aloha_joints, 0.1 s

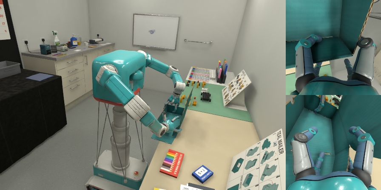R joints 70 50 -114 101 78 29 99, 435 -77 835, 31 90 -29, 88 -39 -28, 100, tips 0 -57 123, 56 0 123, 0 56 123, -47 0 125. L joints 57 39 -67 103 77 -99 113, 364 175 821, -23 12 -97, -74 -66 9, 100, tips 0 57 123, 46 0 124, 0 -57 123, -56 0 123. Torso joints 445. Base. Camera 544 -1134 1511, -28 87 -41, 94 33 5
[1.003, 0.685, -1.166, 1.798, 1.338, -1.726, 1.978, 0.79, 0.000, 0.057, 0.123, 0.046, 0.000, 0.124, 0.000, -0.057, 0.123, -0.056, 0.000, 0.123, 1.223, 0.876, -1.983, 1.762, 1.370, 0.510, 1.721, 0.79, 0.000, -0.057, 0.123, 0.056, 0.000, 0.123, 0.000, 0.056, 0.123, -0.047, 0.000, 0.125, 0.445, 0.000, 0.000, 0.000]

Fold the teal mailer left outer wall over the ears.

[1.006, 0.679, -1.164, 1.788, 1.341, -1.730, 1.981, 0.79, 0.000, 0.056, 0.123, 0.046, 0.000, 0.124, 0.000, -0.057, 0.123, -0.057, 0.000, 0.123, 1.200, 0.866, -2.002, 1.728, 1.345, 0.524, 1.721, 0.79, 0.000, -0.057, 0.123, 0.057, 0.000, 0.123, 0.000, 0.056, 0.123, -0.095, 0.000, 0.106, 0.445, 0.000, 0.000, 0.000]
